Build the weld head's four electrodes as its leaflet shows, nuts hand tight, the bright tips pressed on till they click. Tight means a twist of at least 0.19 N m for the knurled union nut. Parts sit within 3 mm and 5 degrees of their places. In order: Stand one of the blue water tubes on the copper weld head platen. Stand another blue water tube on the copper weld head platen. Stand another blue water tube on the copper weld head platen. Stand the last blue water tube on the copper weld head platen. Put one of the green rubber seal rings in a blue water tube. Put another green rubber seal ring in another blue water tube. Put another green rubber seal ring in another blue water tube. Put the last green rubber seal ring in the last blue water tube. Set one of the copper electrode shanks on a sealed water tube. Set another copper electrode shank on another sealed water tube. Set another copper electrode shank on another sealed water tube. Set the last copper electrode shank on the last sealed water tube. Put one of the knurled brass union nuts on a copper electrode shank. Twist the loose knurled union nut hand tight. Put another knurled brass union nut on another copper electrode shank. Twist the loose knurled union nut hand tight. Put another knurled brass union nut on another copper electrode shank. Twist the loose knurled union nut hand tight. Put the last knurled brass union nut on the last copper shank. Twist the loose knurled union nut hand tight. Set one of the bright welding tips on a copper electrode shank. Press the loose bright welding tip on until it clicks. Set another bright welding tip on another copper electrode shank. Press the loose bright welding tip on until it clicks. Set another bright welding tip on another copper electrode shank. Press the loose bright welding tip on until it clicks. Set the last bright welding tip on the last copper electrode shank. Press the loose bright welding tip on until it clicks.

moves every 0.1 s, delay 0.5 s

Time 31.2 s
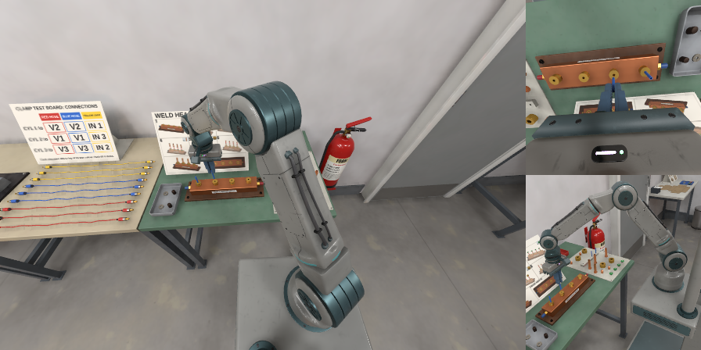C550 R451640375500600501400500494004e504542316 E498550

R501513501
R500510501
R500510500
R500512500
R500510500
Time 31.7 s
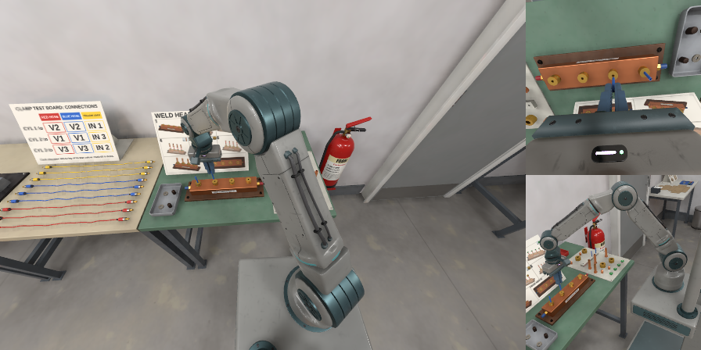C550 R451642374500600500400500494004e503543317 E498550

R500506500
hold
R501501500
hold
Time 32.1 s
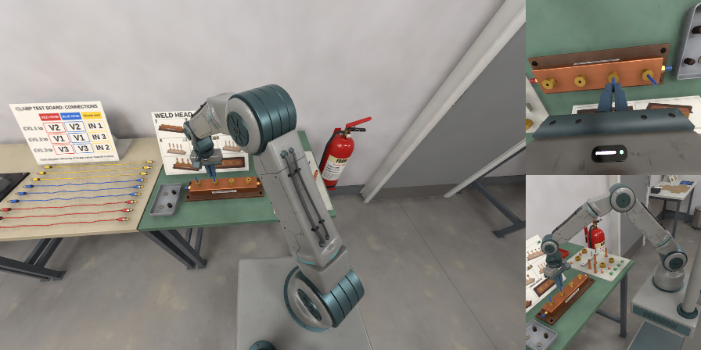C550 R451646375500600501400500494004e503544318 E498550

hold
R500500500500500499515
hold
hold
hold
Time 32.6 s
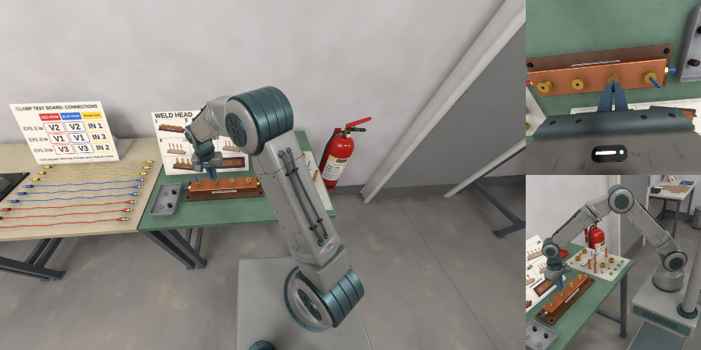C550 R451649375500600501400500494004e502545319 E498550

R500496500
R500489500
R504482501
R511479503
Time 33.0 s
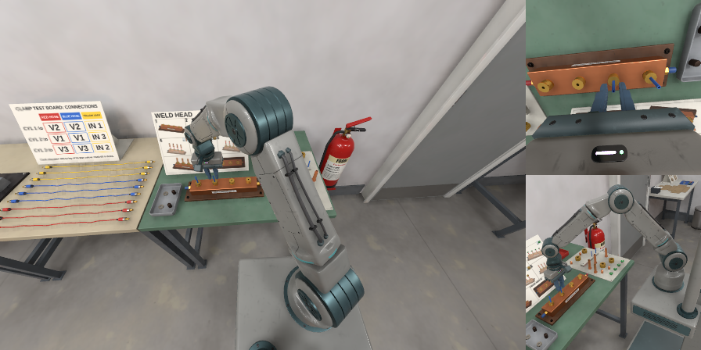C550 R451649375500600501400500494019e502545319 E498550

R523482507
R537488512
R547494515
R551497517
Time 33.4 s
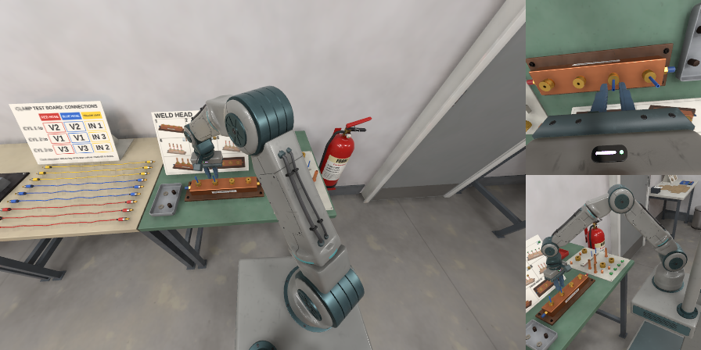C550 R451646375500600501400500494019e503544318 E498550

R551499517
R551501516
R551502516
R551503516
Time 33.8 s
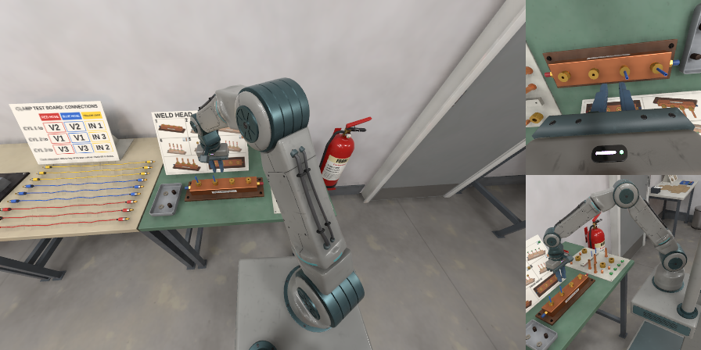C550 R460640377500600501400500494019e509540317 E498550

R551504517
R551505517
R551506517
R551507516e523504511
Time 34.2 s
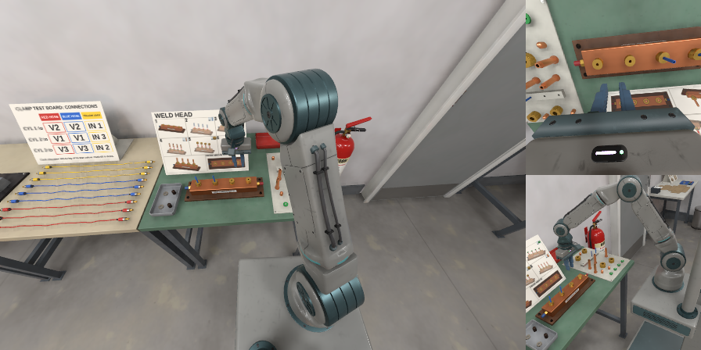C550 R482639384500600501400500494019e518537317 E498550

R551507516
R551508516500500500500
R550509516
R550511517
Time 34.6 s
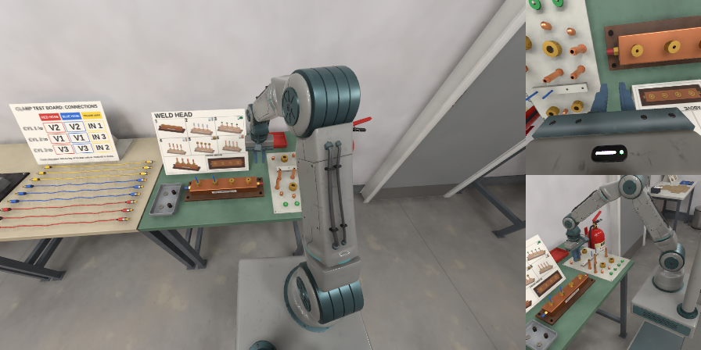C550 R506641392500600501400500494019e529537321 E498550

R547512516
R542514514
R531514510
R519512506
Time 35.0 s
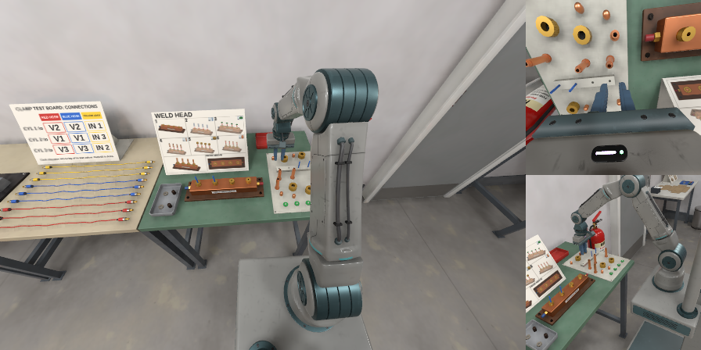C550 R525644398500600500400500494019e536539324 E498550

R508508502
R503503501
hold
R500500500
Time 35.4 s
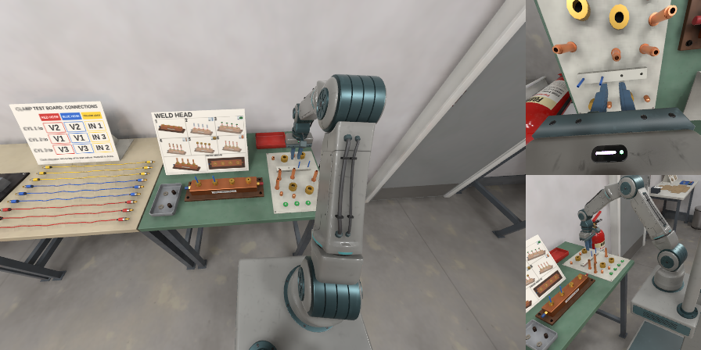C550 R547650405500600500400500494019e546545332 E498550

hold
R500504500
R500511500
R500515500
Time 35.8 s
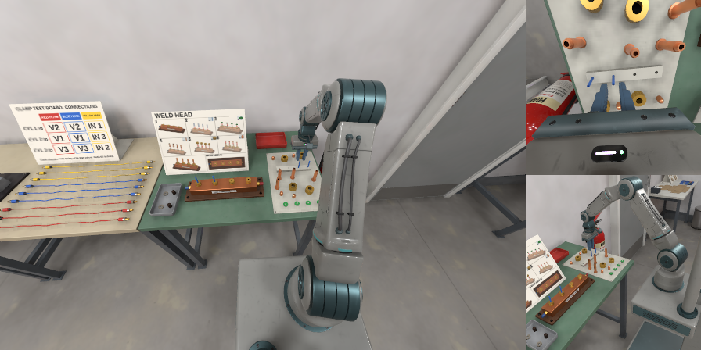C550 R551653406500600501400500494019e547546333 E498550

R499514500
R500511499
R500507500
hold
R500500500
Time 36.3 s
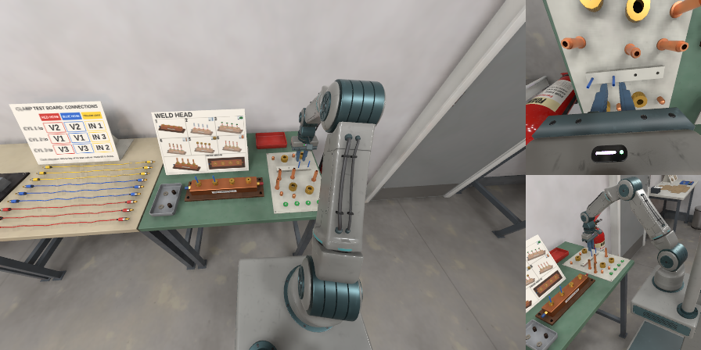C550 R551656406500600500400500494019e547548334 E498550

R500500499500500500480
hold
hold
hold
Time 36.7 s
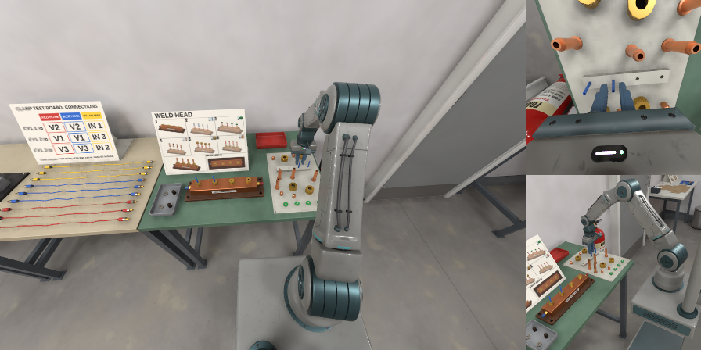C550 R551660406500600500400500494019e547549336 E498550

R500498500
R500492500
R500485500
R498477499
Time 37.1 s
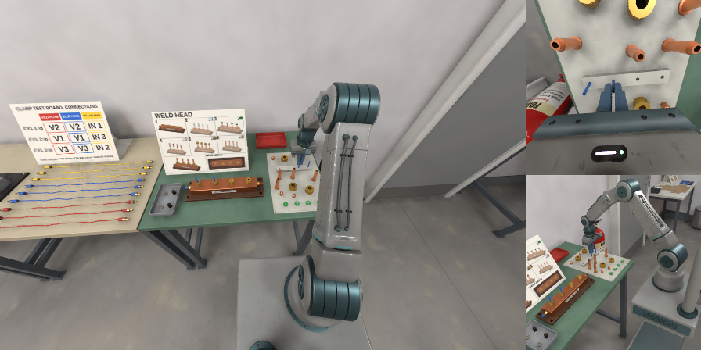C550 R551660406500600501400500494005e547549336 E498550

R494473498
R481474493
R468480488
R458484484
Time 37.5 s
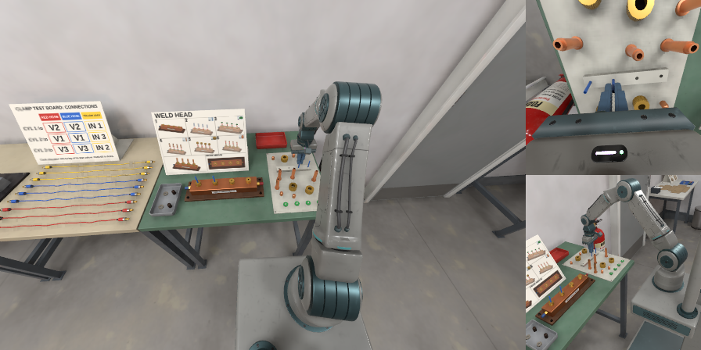C550 R551658406500600501400500494004e547549335 E498550

R454486483
R453488482
R452490481
R452491481
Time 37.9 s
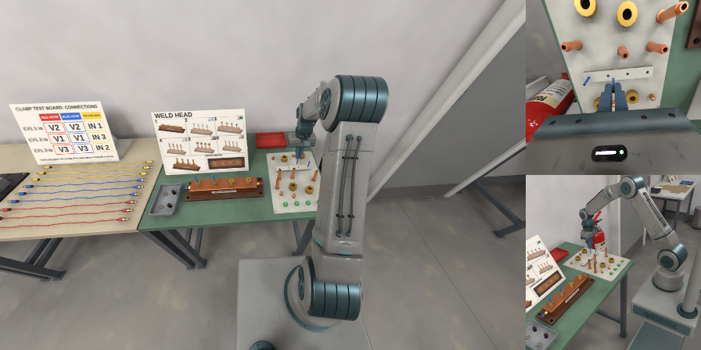C550 R545648404500600501400500494004e545544330 E498550

R452492481
R452493482
R451494482
R451495481
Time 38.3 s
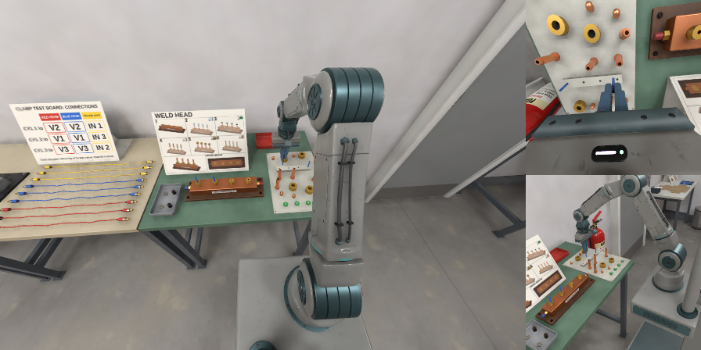C550 R526642397500600501400501494004e537538323 E498550

R451496481
R451497481
R452499482
R457502483
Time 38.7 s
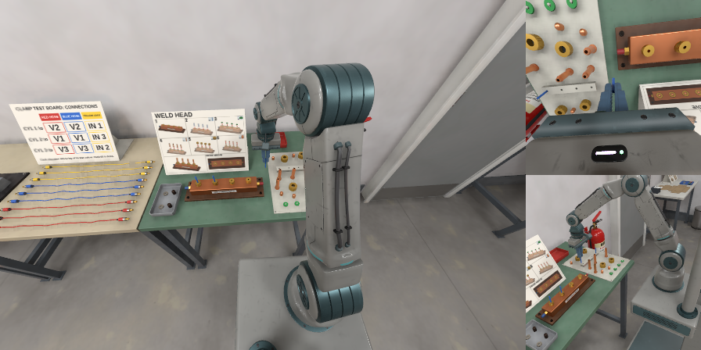C550 R505639389500600501400500494004e529535318 E498550

R463505486
R475507491
R486507495
R495505498
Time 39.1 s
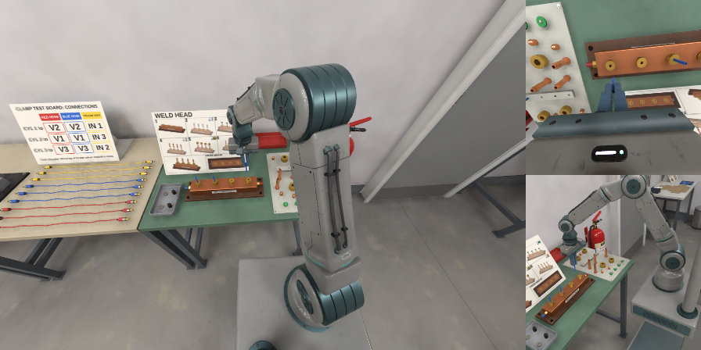C550 R484637381500600501400500494004e522535315 E498550

R499502499
hold
hold
R501506500
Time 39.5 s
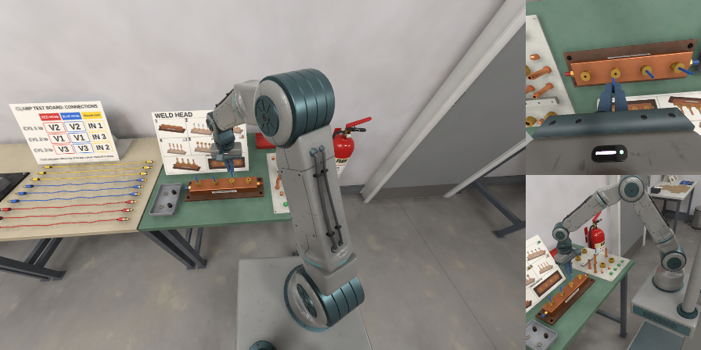C550 R470640376500600500400500494004e514537315 E498550

R500512500
R500513500
R500510500
R500510500
R500512500
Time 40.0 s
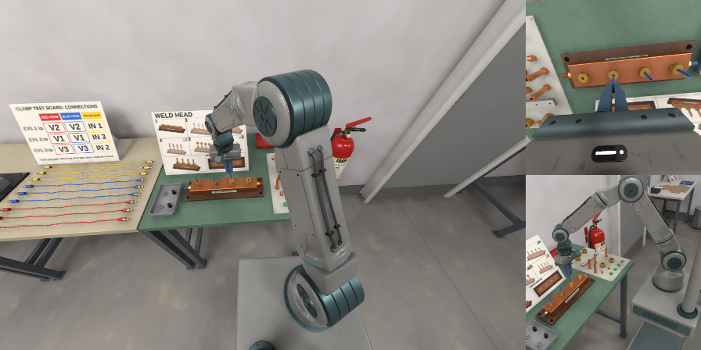C550 R469640376500600500400500494004e514537315 E498550

R500511500
R501506500
hold
hold
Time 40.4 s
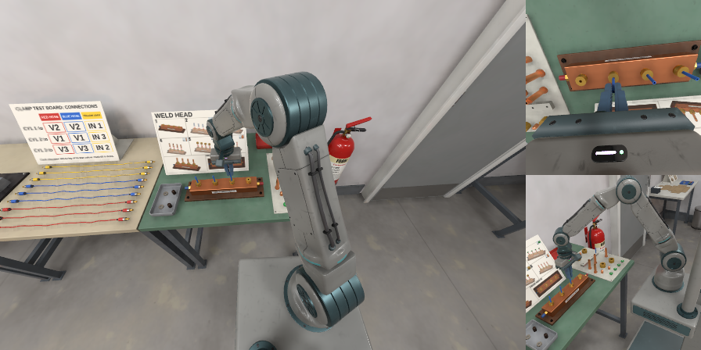C550 R469645376500600500400500494004e513538317 E498550

R500500500
hold
R500500500499500500515
hold
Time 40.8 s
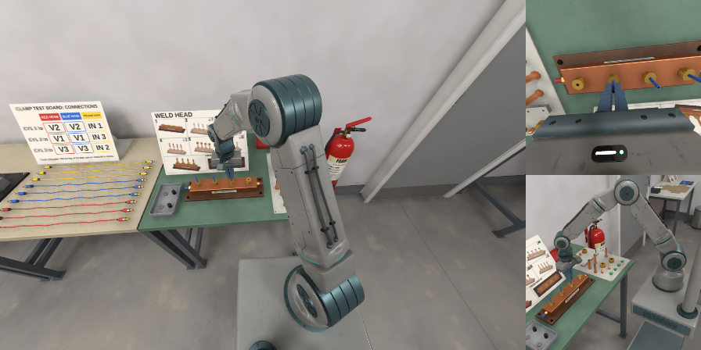C550 R469649376500600500400500494004e512540318 E498550

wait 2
R500498499
R500492500
R502484500
R509479503
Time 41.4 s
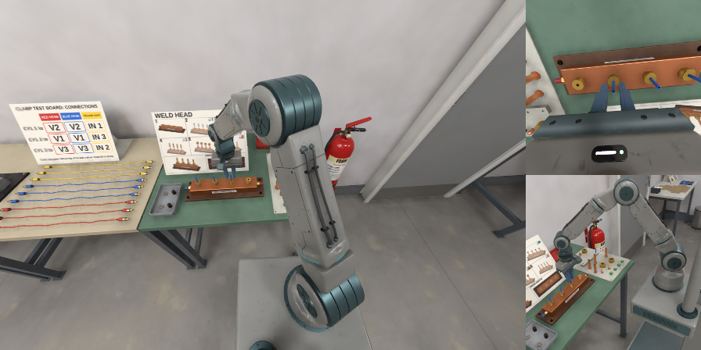C550 R469649376500600499400500494019e512540319 E498550

R518479506
R533486512
R546493516
R552497518
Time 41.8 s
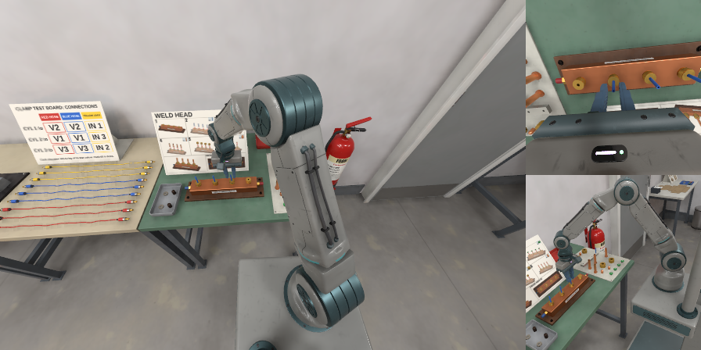C550 R469647376500600499400500494019e513539317 E498550

R553499518
R553502518
R554503518
R553504518
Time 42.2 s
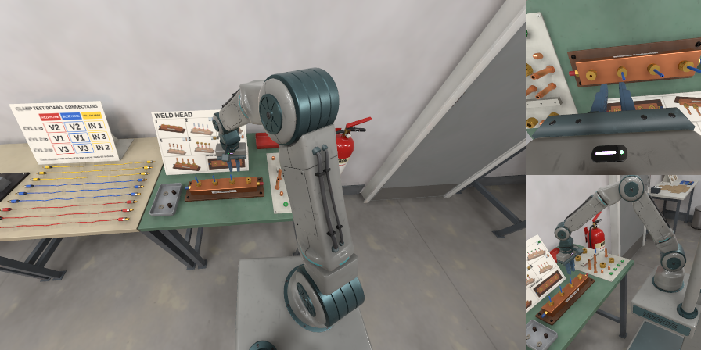C550 R477640378500600500400500494019e518536315 E498550

R553505518501500500500
R553506518
R553507518
R552508519
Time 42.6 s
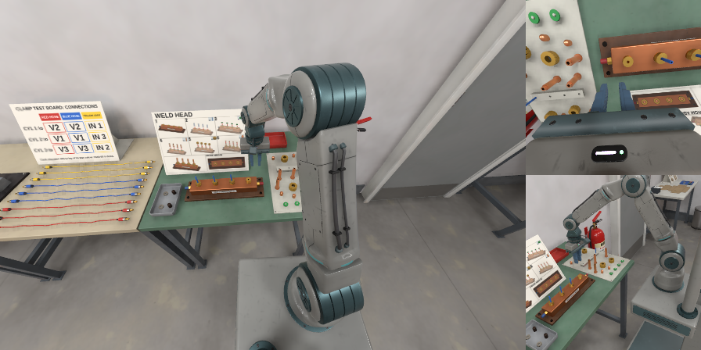C550 R500640386500600500400500494019e527535316 E498550

R552509518
R552510518
R551511517
R547514516
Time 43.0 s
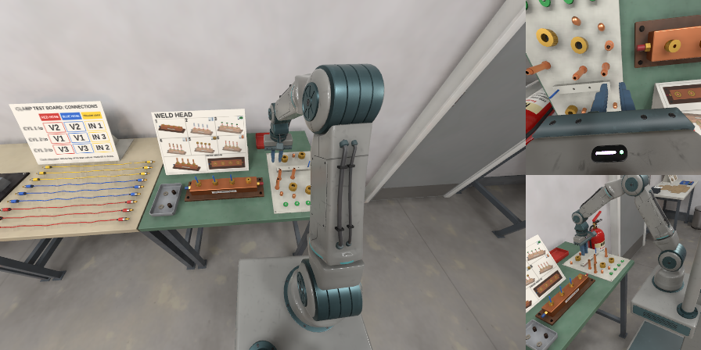C550 R525642394500600500400500494019e537537321 E498550

R541515514
R527514509
R514511505
R505506502
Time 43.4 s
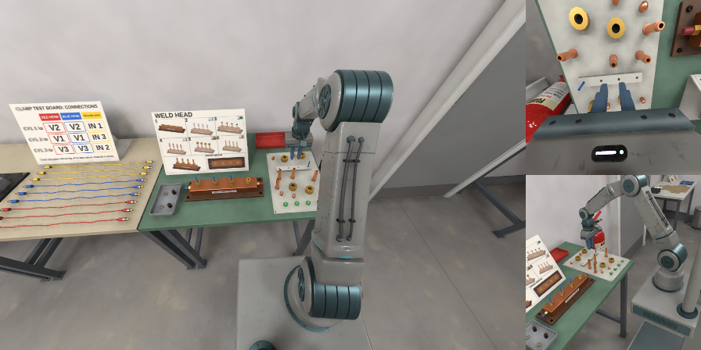C550 R548646402500600500400500494019e546542328 E498550

hold
hold
hold
R499507500
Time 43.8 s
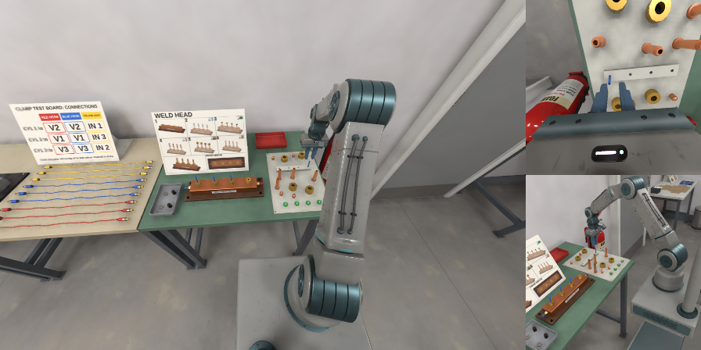C550 R562652406500600500400500494019e551547332 E498550

R499514500
R500516500
R500513500
R500508500
